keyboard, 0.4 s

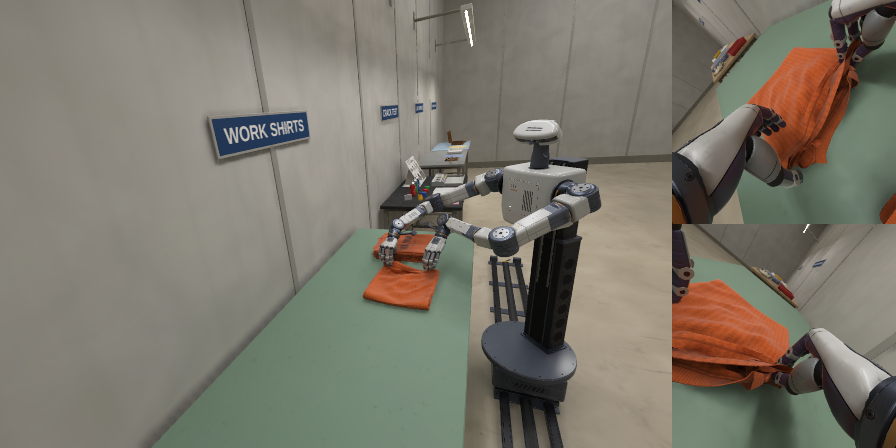R 196 737 1408, -20 90 -39, -42 -44 -79, 2, tips 17 34 126, 23 51 126, 8 52 127, -13 47 122, -27 49 109. L 387 733 1348, -7 99 -7, 71 10 69, 76, tips 15 -1 124, 21 -92 125, 4 -92 125, -13 -93 121, -27 -94 108. Base. Camera 795, -4 33 94, 99 11 0

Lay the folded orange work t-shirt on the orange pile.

R> x2 L> a1 f19 w2 l1 x1
